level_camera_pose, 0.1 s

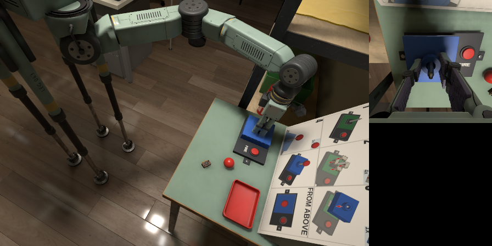R 320 557 410, 0 100 -1, -44 0 -90, 34. Base. Camera 617, 7 80 59, 100 -8 0
R580639353500600499456500410034 B500500500

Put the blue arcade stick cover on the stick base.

R580643353500600499456500410000
